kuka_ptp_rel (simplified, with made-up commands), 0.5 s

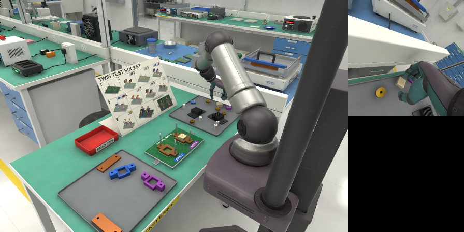R joints 35 62 -13 61 -29 61 106, 446 -498 60, 0 0 -100, -67 -74 0, 44, tips 15 17 124, 21 76 125, 4 76 125, -12 77 122, -27 79 109. Torso joints 674. Base. Camera -96 616 680, 52 -67 -53, -79 -62 1

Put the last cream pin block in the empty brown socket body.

PTP_REL {A1 0.22, A2 1.68, A3 -0.35, A4 0.46, A5 -0.06, A6 -2.01, A7 0.90}
